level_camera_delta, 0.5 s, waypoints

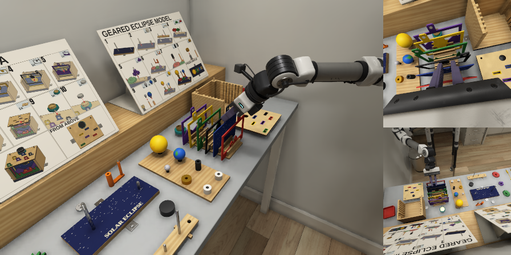R 97 391 655, -52 76 37, 58 0 82, 19. Base. Camera 1260, -2 55 83, 100 4 0

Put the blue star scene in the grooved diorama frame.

R499376514500500500481
